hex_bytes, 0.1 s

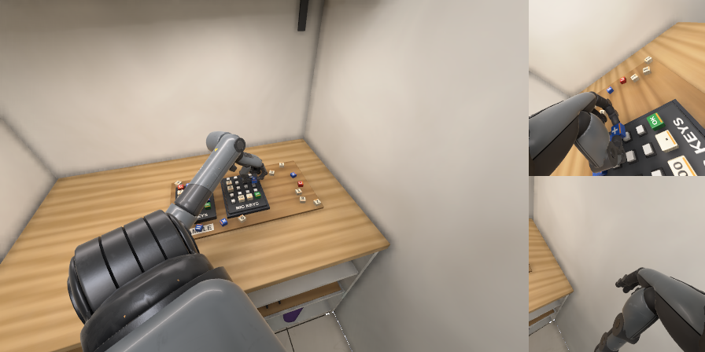R 340 199 133, 0 100 0, 77 0 64, 96, tips 17 -13 122, 29 106 123, 6 107 125, -18 107 121. L -42 550 590, 0 100 0, -89 0 -45, 7, tips 17 -30 107, 25 -61 109, 6 -45 64, -14 -43 56. Base. Head 50 42. Camera 607, 0 67 75, 100 0 0

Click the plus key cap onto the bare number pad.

80080080080080080000080080080080080080080080080080080080080782084384D7E67C9FFF800800800800800800800800800800800800800800800800800
